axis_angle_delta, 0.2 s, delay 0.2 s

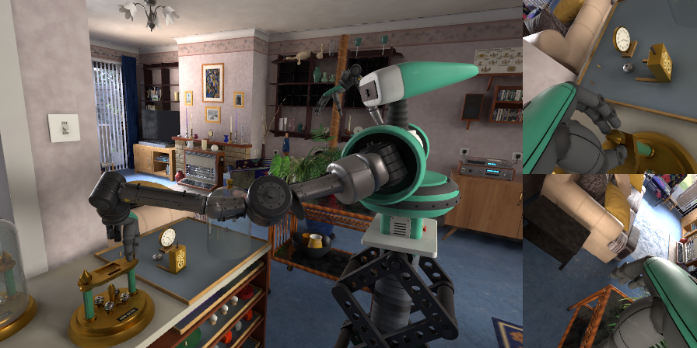R 380 -426 1322, -1 -1 -100, 100 -1 -1, 96, tips 15 -12 123, 21 106 124, 4 106 125, -13 107 122, -28 104 102. L 554 545 962, 1 0 -100, -72 69 -1, 21, tips 16 -28 125, 24 -63 125, 6 -64 125, -10 -40 60, -21 -39 55. Base. Camera -65 957 1332, 49 -84 -22, -86 -51 4

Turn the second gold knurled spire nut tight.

right position: -0.1 0.0 0.0; thumb: 0.0 0.0 0.0
left position: 0.0 0.1 0.0; rotation: 0.01 0.01 1.00 5.8; gripper: 2.2; thumb: -0.1 0.0 0.0; index: 0.0 -0.1 0.0; middle: 0.0 0.0 0.0; ring: 0.0 0.0 0.0; little: 0.0 0.0 0.0
base: 0.0 0.0 0.0
